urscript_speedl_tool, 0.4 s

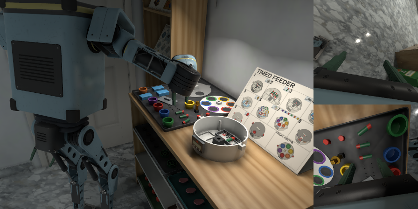R 115 575 1101, 1 100 -3, -91 -1 -41, 63. L -727 996 1125, -38 76 -52, -91 -41 6, 110. Base. Camera 1454, -1 47 88, 100 1 0

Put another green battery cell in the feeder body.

speedl(in_tool([-0.004, 0.002, 0.050, 0.00, 0.00, 0.00]), a=5) # right
rq_move(109) # right
speedl(in_tool([0.000, 0.000, 0.000, 0.00, 0.00, 0.00]), a=5) # left
rq_move(0) # left
set_base([0.000, 0.000, 0.000])
